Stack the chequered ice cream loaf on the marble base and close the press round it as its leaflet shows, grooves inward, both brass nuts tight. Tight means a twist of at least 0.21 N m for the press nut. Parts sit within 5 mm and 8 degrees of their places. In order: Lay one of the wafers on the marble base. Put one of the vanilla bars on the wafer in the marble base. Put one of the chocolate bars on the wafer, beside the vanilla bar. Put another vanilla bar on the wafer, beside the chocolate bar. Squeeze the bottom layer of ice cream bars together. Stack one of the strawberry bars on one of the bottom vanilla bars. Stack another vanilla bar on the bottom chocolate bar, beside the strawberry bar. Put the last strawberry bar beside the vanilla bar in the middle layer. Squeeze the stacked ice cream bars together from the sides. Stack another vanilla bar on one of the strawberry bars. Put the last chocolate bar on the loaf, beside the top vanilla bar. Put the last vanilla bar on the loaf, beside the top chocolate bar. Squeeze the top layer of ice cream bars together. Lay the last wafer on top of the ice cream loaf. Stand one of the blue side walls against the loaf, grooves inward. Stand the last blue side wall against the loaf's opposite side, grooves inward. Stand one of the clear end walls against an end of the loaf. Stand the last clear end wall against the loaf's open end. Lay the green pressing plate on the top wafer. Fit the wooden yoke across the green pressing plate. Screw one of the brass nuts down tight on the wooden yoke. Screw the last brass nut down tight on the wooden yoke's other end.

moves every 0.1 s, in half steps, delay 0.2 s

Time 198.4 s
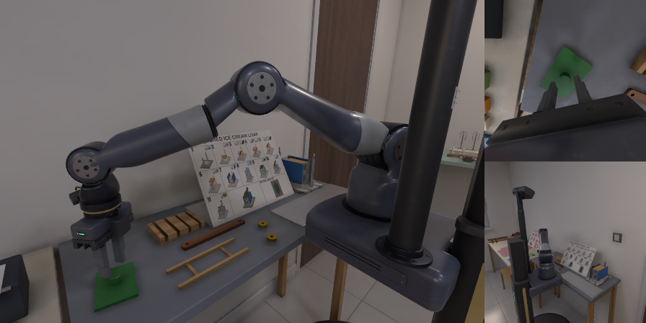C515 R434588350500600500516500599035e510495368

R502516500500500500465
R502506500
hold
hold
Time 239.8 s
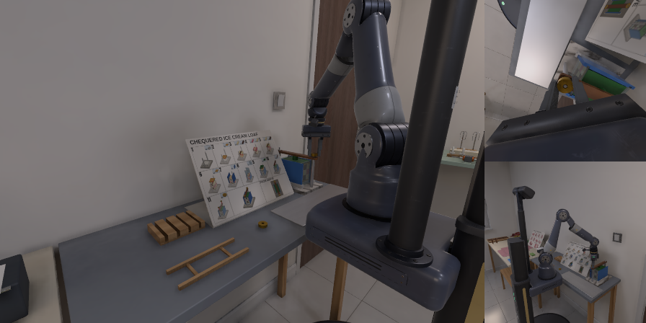C515 R581556488500600500401500510028e589442425

hold
hold
R502500500500550500500
R502500500500600500500
R502500500500618500500
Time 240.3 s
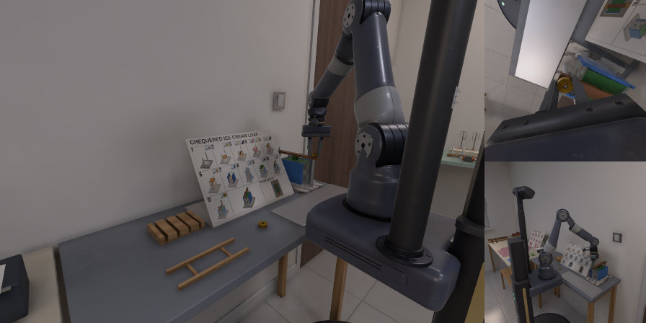C515 R581556488500600500403500525028e589442425

R502500500500620500500
R502500500500618500500
R502500498500620498500
R502500498500618498500
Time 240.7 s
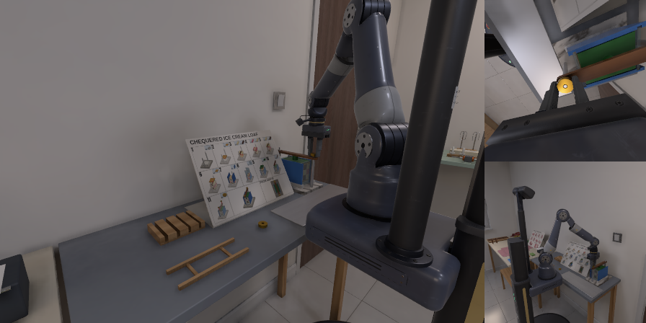C515 R581556488500600500459500591028e589442425

R502500498500620498500
R502500498500622500500
R502500498500620500500
R502500498500620498500
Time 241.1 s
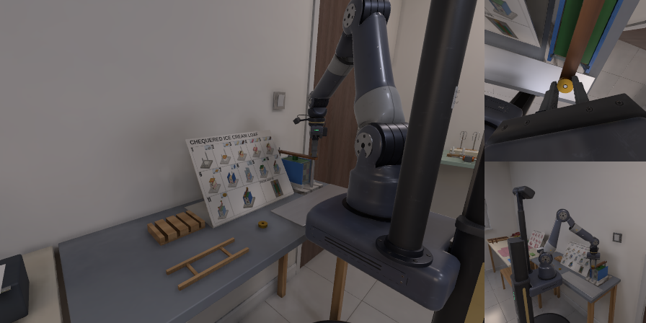C515 R581556489500600500555500583028e589442425

R502500498500620498500
R502500498500618500500
R502500498500618500500
R502500498500618500500
